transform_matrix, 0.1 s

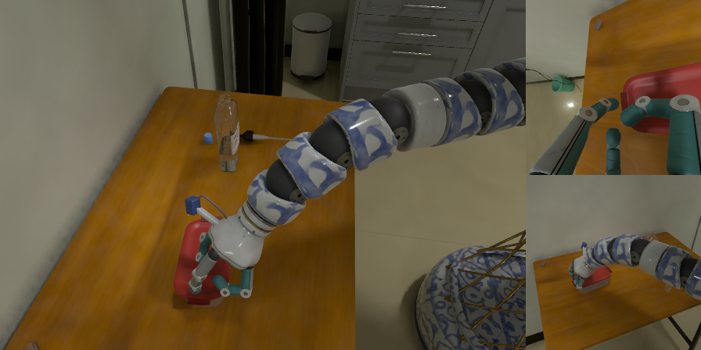R 905 430 107, 55 38 -74, -38 -67 -63, 9, tips 0 1 147, 16 9 109, -16 9 108. Camera 747 737 695, 11 -70 -71, -99 -16 0
matrix: 0.740 -0.382 0.554 0.905 -0.634 -0.672 0.384 0.430 0.225 -0.635 -0.739 0.107; gripper: 0.009; thumb: 0.000 0.001 0.147; index: 0.016 0.009 0.109; middle: -0.016 0.009 0.108

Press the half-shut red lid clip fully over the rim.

matrix: 0.721 -0.429 0.545 0.910 -0.675 -0.613 0.410 0.387 0.158 -0.663 -0.731 0.122; thumb: 0.000 0.000 0.147; middle: -0.017 0.010 0.109
